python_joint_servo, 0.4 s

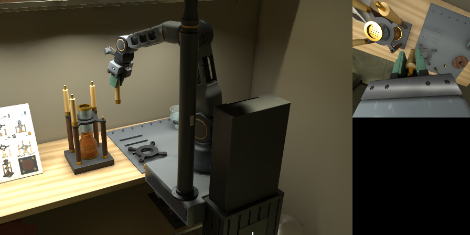R joints -20 6 104 3 48 -9, 499 165 354, 34 17 -92, 45 -89 1, 21. Torso joints 588. Base. Camera -929 735 880, 78 -47 -41, -51 -86 2
arm.servo_j([-0.342, 0.108, 1.813, 0.058, 0.833, -0.160])
arm.gripper.move(0.021)
torso.move(0.588)
base.move(0.000, 0.000, 0.000)

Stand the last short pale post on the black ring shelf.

arm.servo_j([-0.541, 0.127, 1.850, 0.007, 0.772, -0.022])
arm.gripper.move(0.000)
